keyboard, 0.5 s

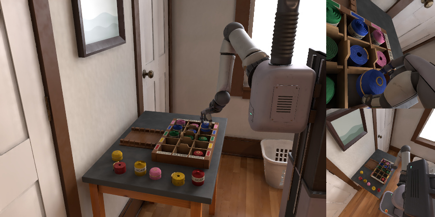R 208 599 1302, 0 100 1, -48 -1 88, 29, tips 12 11 104, 13 66 106, 5 38 54, -8 36 47. Base. Camera 679, -1 36 93, 100 2 0

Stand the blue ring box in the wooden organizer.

> a1 f37 x15
